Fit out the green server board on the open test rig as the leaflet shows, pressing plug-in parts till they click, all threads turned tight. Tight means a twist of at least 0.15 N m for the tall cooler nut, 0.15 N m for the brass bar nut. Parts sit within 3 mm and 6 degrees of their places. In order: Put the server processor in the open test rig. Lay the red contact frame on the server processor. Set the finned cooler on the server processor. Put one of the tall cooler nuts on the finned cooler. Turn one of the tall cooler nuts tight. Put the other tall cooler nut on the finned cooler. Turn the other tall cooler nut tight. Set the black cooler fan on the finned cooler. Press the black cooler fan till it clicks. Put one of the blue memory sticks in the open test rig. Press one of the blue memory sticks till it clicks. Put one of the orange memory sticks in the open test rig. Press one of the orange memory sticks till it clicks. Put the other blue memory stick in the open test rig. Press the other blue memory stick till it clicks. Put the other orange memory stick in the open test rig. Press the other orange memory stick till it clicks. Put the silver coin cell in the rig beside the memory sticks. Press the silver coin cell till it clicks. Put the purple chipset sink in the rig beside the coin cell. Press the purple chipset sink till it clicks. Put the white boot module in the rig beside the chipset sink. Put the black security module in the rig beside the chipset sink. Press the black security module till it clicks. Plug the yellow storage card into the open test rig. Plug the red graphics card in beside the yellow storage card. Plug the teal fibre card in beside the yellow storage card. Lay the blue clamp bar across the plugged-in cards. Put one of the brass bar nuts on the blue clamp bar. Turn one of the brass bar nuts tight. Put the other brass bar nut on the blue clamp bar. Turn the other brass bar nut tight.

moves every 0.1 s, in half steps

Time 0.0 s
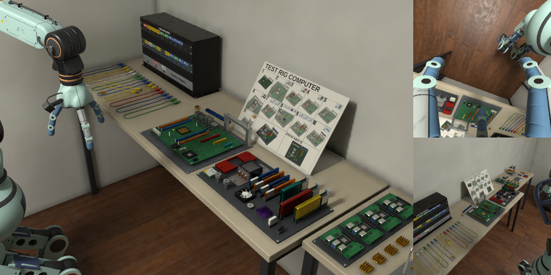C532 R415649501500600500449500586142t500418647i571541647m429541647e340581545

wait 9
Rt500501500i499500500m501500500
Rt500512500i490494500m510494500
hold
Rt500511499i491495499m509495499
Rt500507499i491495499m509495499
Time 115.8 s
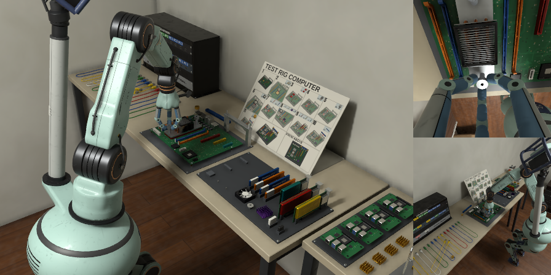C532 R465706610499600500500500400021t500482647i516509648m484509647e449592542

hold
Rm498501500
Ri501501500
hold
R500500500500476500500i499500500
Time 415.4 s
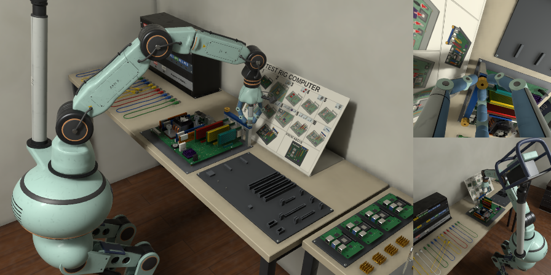C532 R543694598500600500410500457021t500482646i516509646m484509646e461612577

R500500500500496500500
R500500500500464500500
R500500500500424500500m498501500
R500500500500402500500t500499500
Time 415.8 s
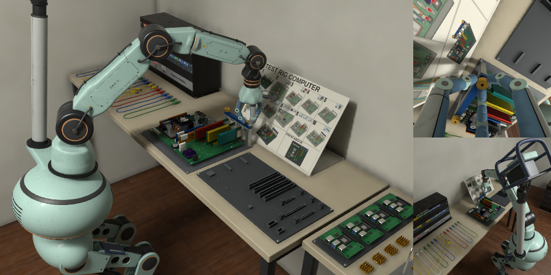C532 R543694598500600500419500441023t500481646i517510646m483509646e461612577

R500500500500396500500m499501500
R500500500500396500500t500499501i501501501
R500500500500394500500t500499501
R500500500500396500500
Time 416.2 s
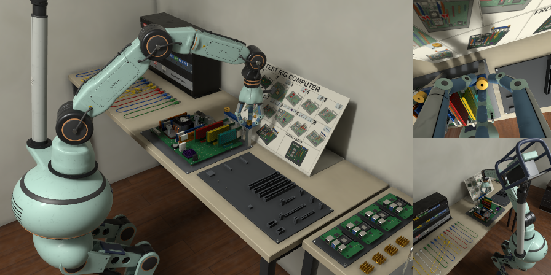C532 R543695598500600500483500402025t500480646i517510646m482510646e461612577

R500500500500394500500
R500500500500396500500
R500500500500396500500
R500500500500396500500
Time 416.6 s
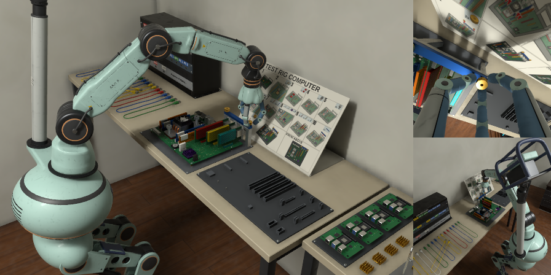C532 R543695598500600500565500424026t500479647i518511647m482510646e461611577

R500500500500396500500
R500500500500398500500
R500500500499396502500
R500500500497394501500
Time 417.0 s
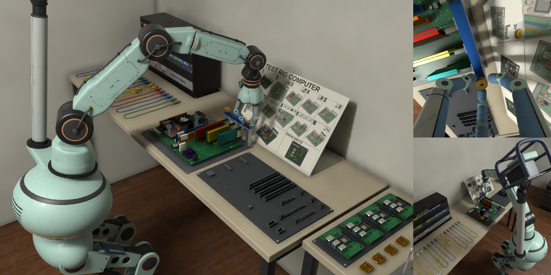C532 R543694598500600500598500481026t500479647i518511647m482510646e461612577

R500500500500392500500
R500500500500394500500
R501500498500396500500
R500500500500396500500
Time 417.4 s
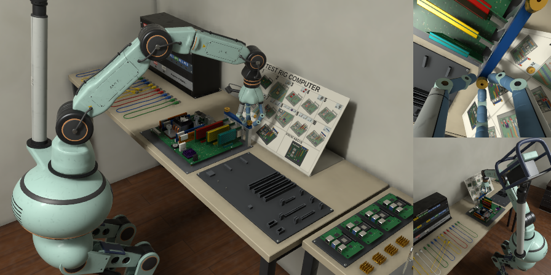C532 R543694598500600500576500565026t500479647i518511647m482510646e461612577

R500500500500396500500
R500500500500394500500
R500500500500396500500
R500500500498396499500
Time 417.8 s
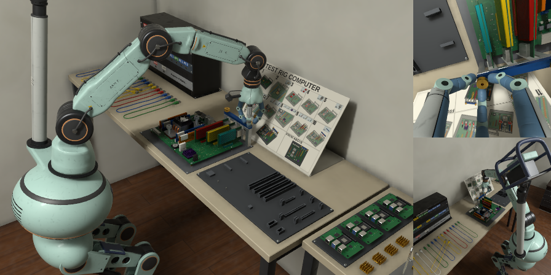C532 R543694598500600501518499598026t500479647i518511647m482510646e461611577

R500500500498396499500
R499500502500396500500
R500500500499396502500
R500500500500396500500
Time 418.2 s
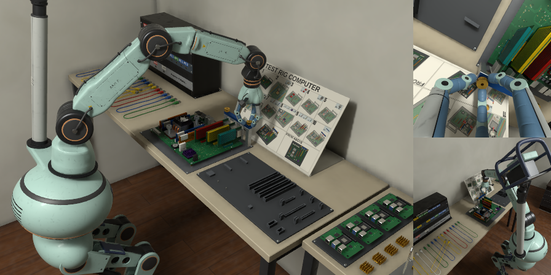C532 R543694598500600500436500576026t500479647i518511647m482510646e461612577

R500500500500396500500
R500500500500396500500
R500500500500398500500
R500500500500430500500
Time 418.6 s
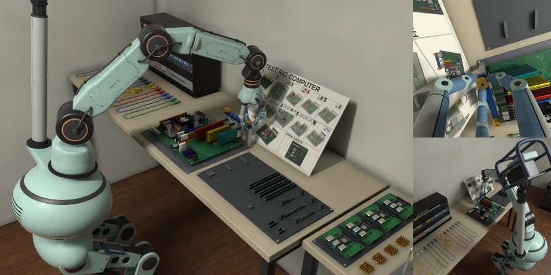C532 R543694598500600500401500510026t500479647i518511647m482510646e461612577

R500500500500470500500
hold
hold
Rt500504500i497498500m503498500
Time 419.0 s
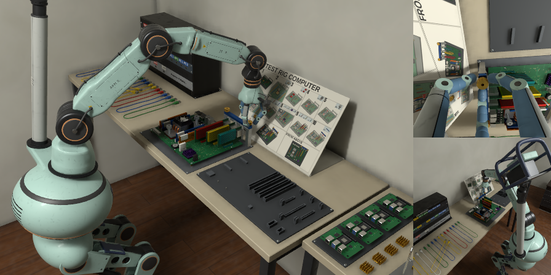C532 R543694598500600500400500497026t500479647i518511647m482510646e461612577

Rt500505500i495497500m504498500
R498500499t500505500m504498500
Rt500505500m504497500
Rt500502499i497498498m503498499
Rt500506497i493496496m507496496
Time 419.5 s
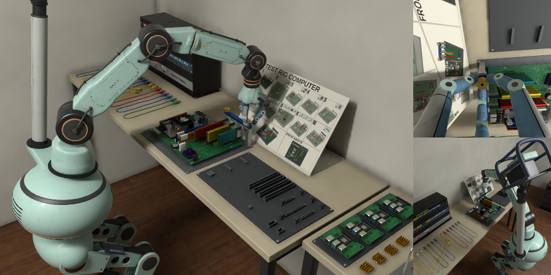C532 R543695598500600500400500497018t500484647i515508647m485508647e461611577

Rt500509495i489493494m511494494
Rt500507497i492495496m508496496
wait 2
R500500500500504500500
R500500500500536500500
R500500500500576500500
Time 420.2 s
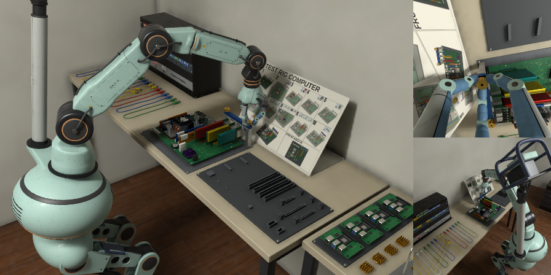C532 R543695598500600500401500516017t500484647i515508647m486509646e461612577

R500500500500598500500
R500500500500604500500t500507497i491496496m507495496
R500500500500606500500t500508496i489496495m508494495
R500500500500604500500t500509495i488495494m509493494
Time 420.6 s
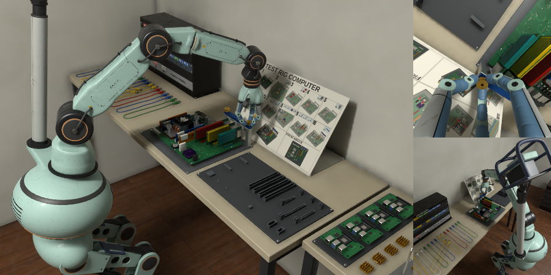C532 R543695598500600500433500574017t500484647i515508647m486509646e461611577

R500498500500604500500m509493495
R500498500500606500500
R500498500500606500500
R500498500500606500500
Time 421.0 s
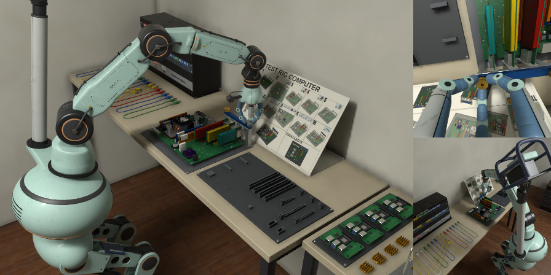C532 R543695598500600500514500599017t500484646i514508647m486508646e461611577

R500498500500604500500
R500498500500606500500
R500498500500606500500
R500498500501606498500
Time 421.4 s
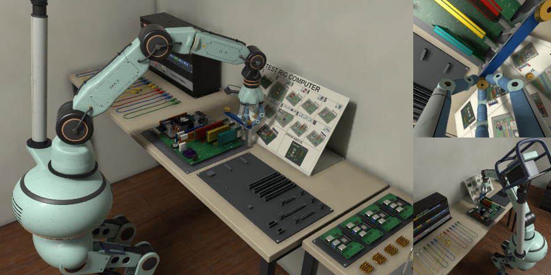C532 R543695598500600500580500559017t500484646i514508647m486508646e461612577

R500498500501604498500
R500498500500604500500
R500498500500606500500
R500498500500606500500
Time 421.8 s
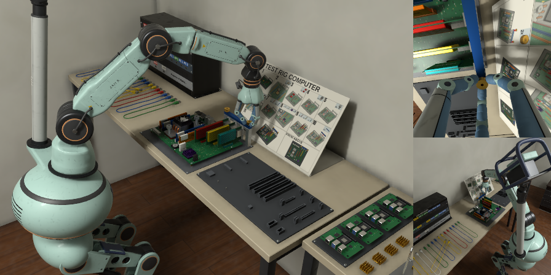C532 R542695598500600500599500486017t500484646i514508646m486508646e461611577

R500498500500604500500
R501498498500606500500
R501498498501606498500
R500498500501606498500
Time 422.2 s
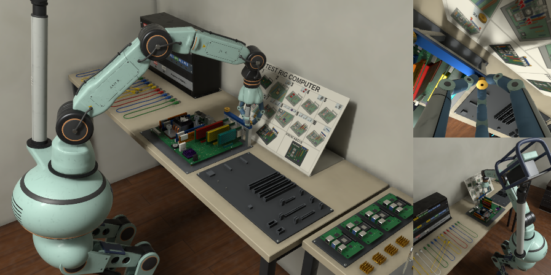C532 R543695598500600500560500420017t500484646i514508646m486508646e461611577

R500498500500604500500
R500498500500604500500
R500498500500606500500
R500498500501604498500
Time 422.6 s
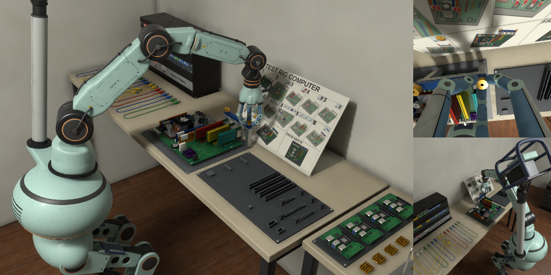C532 R543695598500600500487500401017t500484646i514508646m486508646e461612577

R501498498501606498500
R500498500500606500500
R500498500500606500500
R500498500500602500500
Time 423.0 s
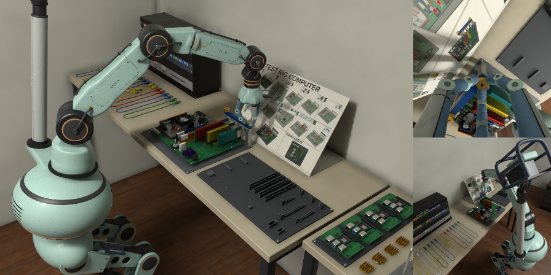C532 R543695598500600500420500440017t500484646i514508646m486508646e461612577

R500498500500568500500
R500498500500528500500
Rt500506498i492497497m506495496
hold
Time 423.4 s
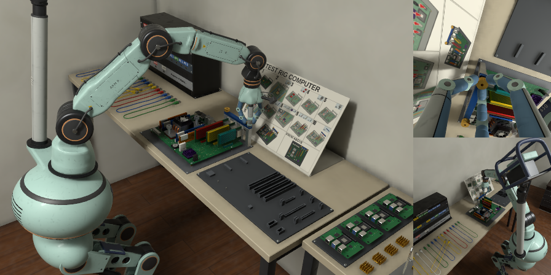C532 R543695598500600500409500458017t500484646i514508647m485508646e461612577

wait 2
Rt500504498i495498498m504497498
Rt500501500i499500500m501499500
Rt500498500i502501500m499501500
Rt500496500i503502500m497502500
R500498500
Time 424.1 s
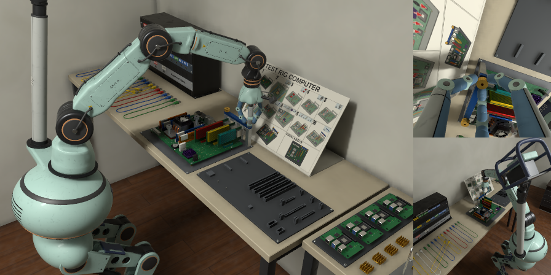C532 R543694598500600500409500458023t500481647i516510647m483509646e461612577

hold
Rt500499500i502501500
hold
R500500500500484500500
R500500500500444500500
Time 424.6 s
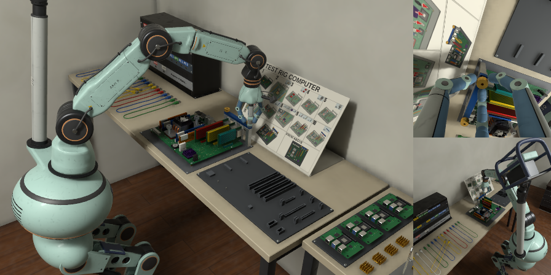C532 R543694598500600500411500454026t500479647i518511647m482510646e461612577

R500500500500410500500
R500500500500398500500i500499499
R500500500500394500500
R500500500500394500500
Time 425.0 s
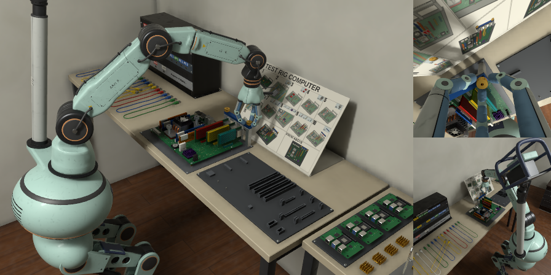C532 R543694598500600500464500407026t500479647i518510646m482510646e461611577

R498500499500396500500
R498500499500396500500
R500500500500396500500
R502500501500396500500
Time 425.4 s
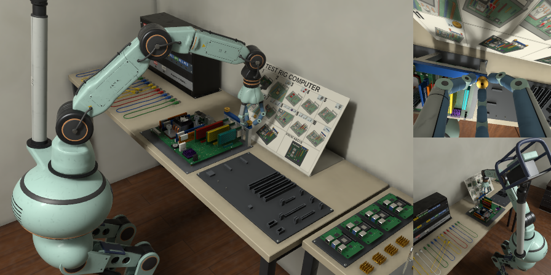C532 R542694598501600500540500409026t500479647i518510646m482510646e460611577

R500500500500396500500
R500500500499396502500
R501500498499394502500
R500500500500396500500
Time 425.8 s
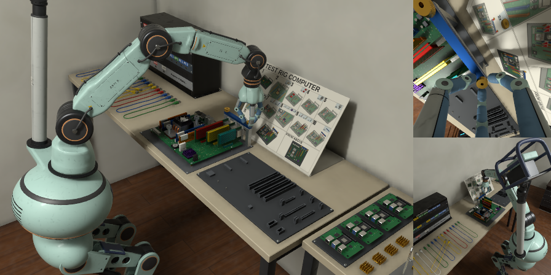C532 R543694598500600500589500455026t500479647i518510646m482510646e461612577

R500500500500396500500
R500500500500394500500
R500500500500396500500
R500500500500396500500
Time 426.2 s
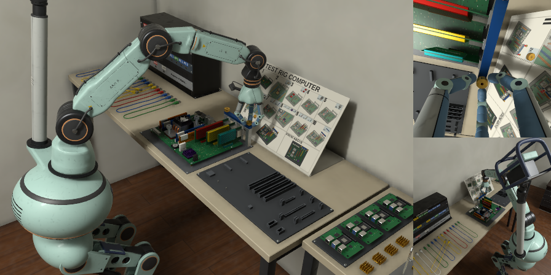C532 R543694598500600500595500531026t500479647i518510646m482510646e461611577

R500500500500396500500
R500500500500394500500
R500500500498396499500
R500500500498396499500
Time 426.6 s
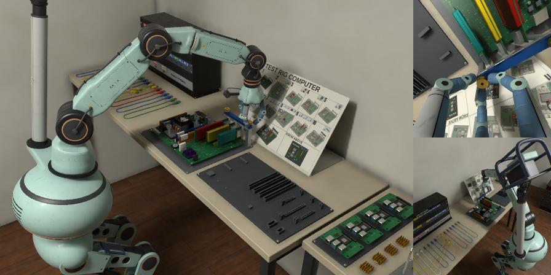C532 R543694598500600500538500593026t500479647i518510646m482510646e460611577

R500500500500394500500
R500500500499394502500
R500500500500396500500
R500500500500396500500
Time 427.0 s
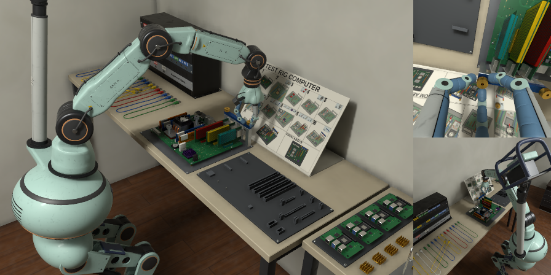C532 R543694598500600500461500592026t500479647i518510646m482510646e461611577

R500500500500394500500
R500500500500394500500
R500500500500394500500
R500500500500396500500
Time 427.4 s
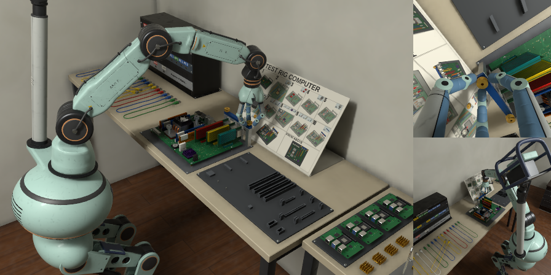C532 R543694598500600500407500537026t500479647i518510646m482510646e461611577

R500500500500414500500
R500500500500452500500
hold
R500500500500498500500
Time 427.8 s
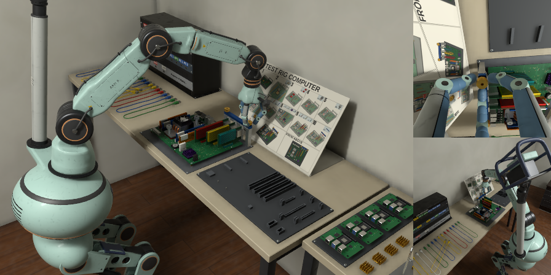C532 R543694598500600500400500498026t500479647i518510646m482510646e461612577

hold
hold
R500502500t500505500i496498500m504498500
R499502502
Rt500505500m504498500
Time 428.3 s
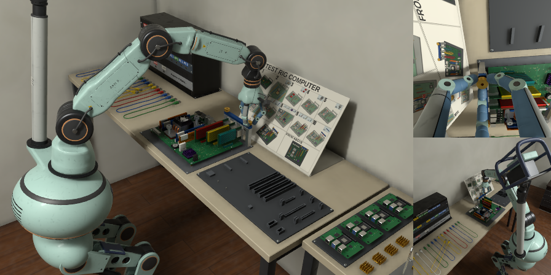C532 R543694598500600500400500497020t500483647i516509646m484509647e461612577

R500500500500508500500t500501500m504498500
R500500500500544500500t500503499i497499499m502499499
R500502500500582500500t500506497i493497497m506496497
R500502500500600500500t500509496i490495495m509493494
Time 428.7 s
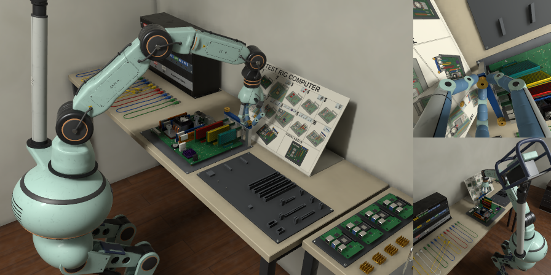C532 R543695598500600500407500538018t500484647i515508646m486509646e461612577

R500500500500604500500t500510495i489494494m510493494
R498500499500604500500t500509496
R498500499500604500500
R500498500500606500500i490495495
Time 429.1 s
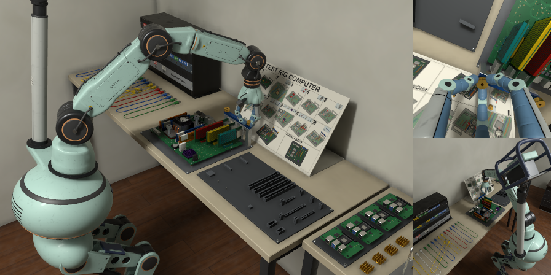C532 R543695598500600500461500592017t500484647i515508646m486508646e461611577

R500498500500604500500
R499500502500604500500
R499500502500604500500
R500498500500604500500
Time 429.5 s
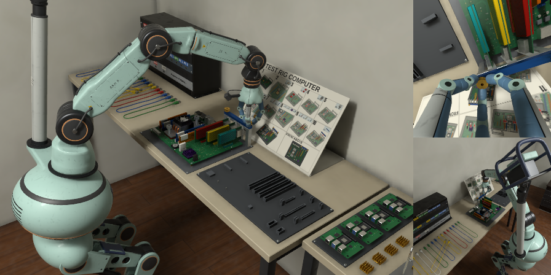C532 R543695598500600500537500593017t500484647i515508646m486508646e461612577

R500498500500606500500
R499500502500604500500
R499500502501606498500
R500498500501606498500
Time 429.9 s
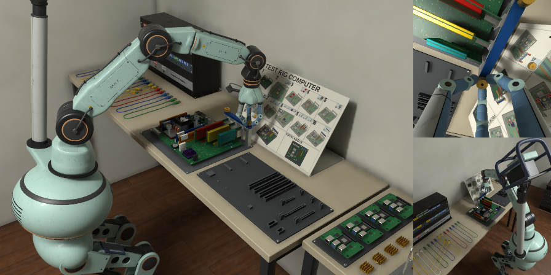C532 R542695598501600500592500540017t500484647i515508646m486508646e461611577

R500498500502604501500
R500500500502606501500
R499500502500606500500m509493495
R499498502500606500500
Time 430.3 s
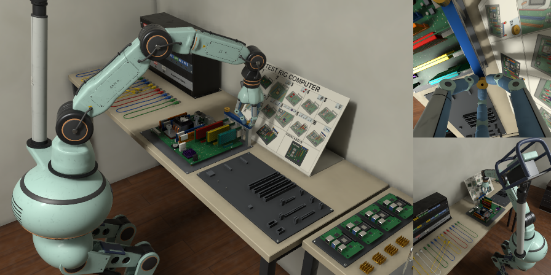C532 R542695598500600500596500472017t500484647i515508646m486508646e461612577

R502498501501604498500
R500498500501606498500
R500498500500606500500
R502500501500604500500
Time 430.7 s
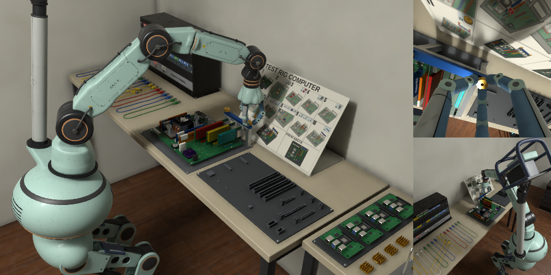C532 R542695598500600500549500413017t500484647i514508646m486508646e461611577

R500500500500604500500
R500498500500606500500
R500498500500606500500
R500498500500606500500
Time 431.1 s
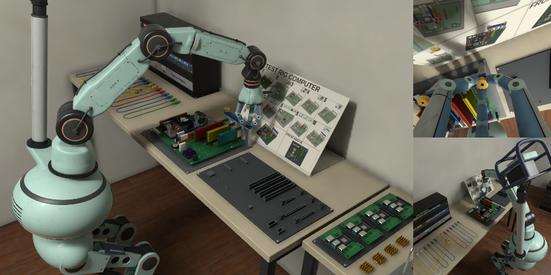C532 R543695598500600500464500407017t500484647i514508646m486508646e461612577

R500498500500606500500
R500500500500604500500
R500498500498598499500
R500498500498564499500
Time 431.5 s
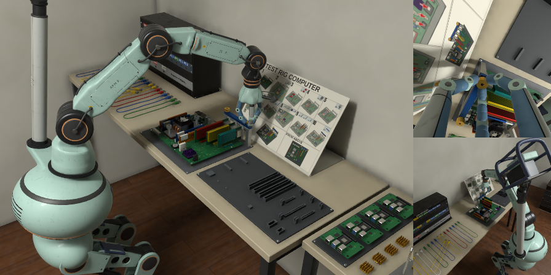C532 R543695598500600500414500449017t500484647i514508646m486508646e461612577

hold
Rt500507497i493495497m508494496
Rt500506497i495496497m506495496
Rt500505498i496497498m505496497
Rt500502499i498499499m502499499
R501496498500494500500t500499500i500501500m499500500
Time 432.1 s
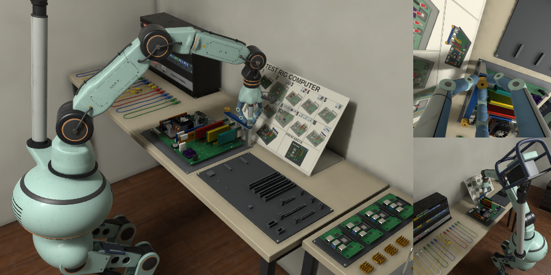C532 R543695598500600500410500457018t500484647i515508646m486508646e461612577

R501496498500458500500t500497500i502502500m497501500
R500498500500418500500t500497500i503501500m497501500
R500500500500398500500
R500500500500396500500t500498500i500500499m500501500
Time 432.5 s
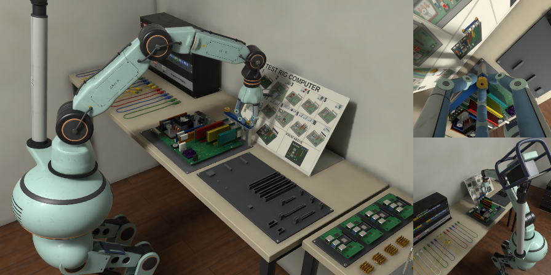C532 R543694598500600500441500419024t500481647i518510646m482510646e461611577

R500500500500394500500i500501500m500501500
R500500500500394500500
R500500500499394502500
R500500500499394502500i501500501
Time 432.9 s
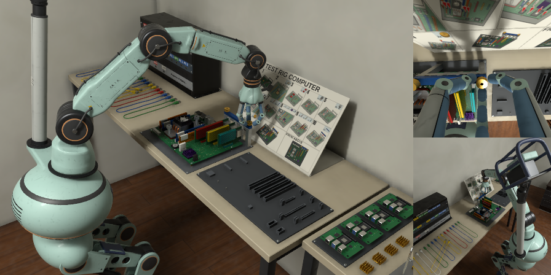C532 R543694598500600500516500401025t500479647i517510646m482510646e461611577

R500500500500396500500
R500500500500394500500
R498500499500394500500
R500502500500394500500
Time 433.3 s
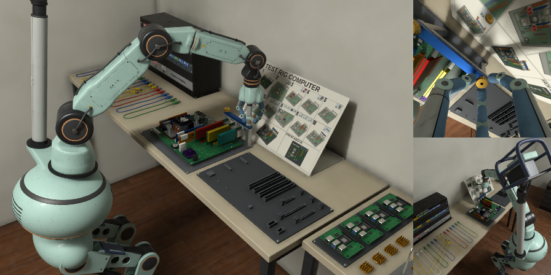C532 R543694598501600500581500441026t500479647i518510647m482510646e460611577

R500500500500396500500
R500500500499396502500
R500500500499394502500
R500500500500394500500
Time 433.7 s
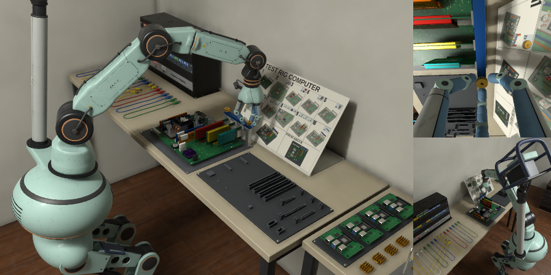C532 R543694598500600500599500516026t500479647i518510647m482510646e461612577

R500500500500398500500
R500500500500394500500
R500500500500394500500
R500500500500394500500
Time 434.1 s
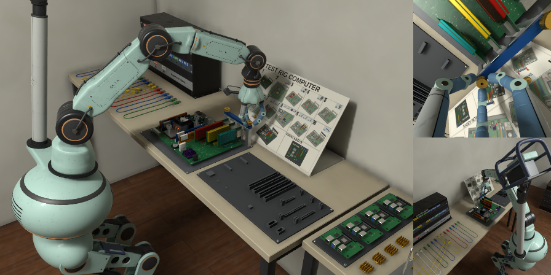C532 R543694598500600501566499575026t500479647i518510647m482510646e461611577

R500500500498396499500
R500500500498394499500
R500500500500396500500
R500500500499396502500
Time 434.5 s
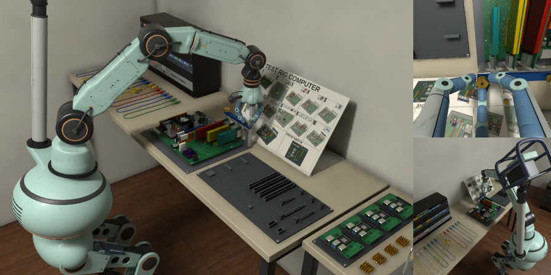C532 R543694598501600500495500600026t500479647i518510647m482510646e460611577

R500500500500394500500
R500500500500394500500
R500500500500394500500
R500500500500394500500
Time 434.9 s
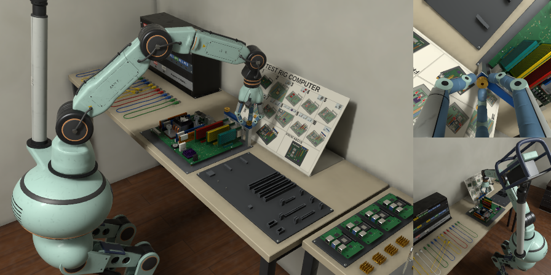C532 R543694598500600500426500567026t500479647i518510647m482510646e461612577

R500500500500396500500
R500500500498404499500
R500500500498438499500
R500500500500478500500
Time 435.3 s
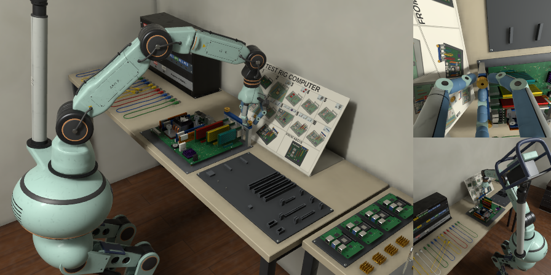C532 R543694598500600500400500498026t500479647i518510647m482510646e461611577

hold
hold
Rt500505500i495497500m504497500
R500500500500500500500
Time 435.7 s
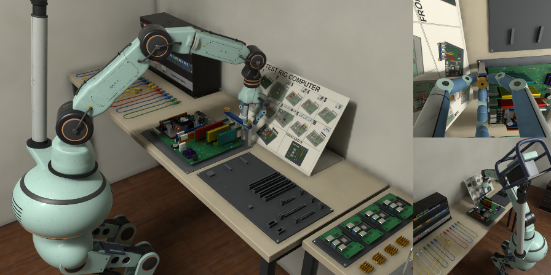C532 R543694598500600500400500497024t500480647i518510647m483510647e461611577

Rt500506500i495497500
R499502502t500501499i498499499m501500499
Rt500504498i494497497m505497497
Rt500507496i490494494m509495495
R500500500i491495495m508495496
Rm507496497
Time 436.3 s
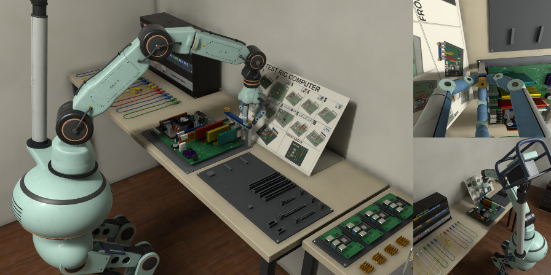C532 R543694598500600500400500497017t500484646i514508647m485508646e461612577

R500500500500508500500t500506498
R500500500500544500500
R500500500500582500500
R500500500500600500500
